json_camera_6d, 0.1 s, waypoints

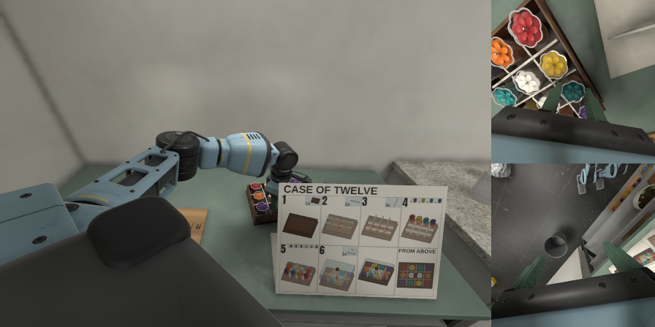R 428 324 147, -2 82 57, -74 -39 54, 110. L 116 147 735, 1 82 57, -58 47 -66, 40. Base. Head 42 35. Camera 600, 0 -82 -57
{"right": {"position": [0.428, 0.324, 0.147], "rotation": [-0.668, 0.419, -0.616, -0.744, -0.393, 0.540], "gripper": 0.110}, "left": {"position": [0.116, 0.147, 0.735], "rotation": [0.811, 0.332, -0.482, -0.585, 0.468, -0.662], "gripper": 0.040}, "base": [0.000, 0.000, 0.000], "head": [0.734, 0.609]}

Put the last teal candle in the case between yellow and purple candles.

{"right": {"position": [0.427, 0.324, 0.147], "rotation": [-0.667, 0.418, -0.616, -0.745, -0.393, 0.540], "gripper": 0.110}, "left": {"position": [0.116, 0.150, 0.737], "rotation": [0.811, 0.342, -0.475, -0.585, 0.473, -0.659], "gripper": 0.033}, "base": [0.000, 0.000, 0.000], "head": [0.724, 0.613]}
